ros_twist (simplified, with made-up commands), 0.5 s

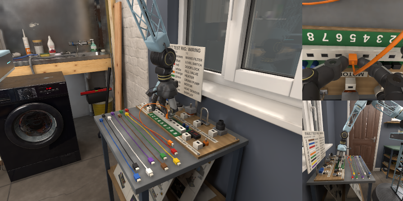R 777 -7 62, 14 6 -99, -4 100 5, 14, tips 0 -19 175, 30 94 176, 0 18 178, -30 94 177. Base. Camera 354 -707 447, 40 84 -36, 90 -44 -2

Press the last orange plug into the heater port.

twist: {linear: {x: -0.004, y: -0.003, z: 0.041}, angular: {x: 0.00, y: 0.00, z: 0.00}}
gripper: {position: 0.022}
thumb: {thumb_x: 0.000, thumb_y: -0.007, thumb_z: 0.003}
index: {index_x: 0.000, index_y: 0.039, index_z: -0.022}
middle: {middle_x: 0.000, middle_y: 0.007, middle_z: 0.001}
ring: {ring_x: 0.000, ring_y: 0.051, ring_z: -0.030}
cmd_vel: {linear: {x: 0.000, y: 0.000}, angular: {z: 0.000}}
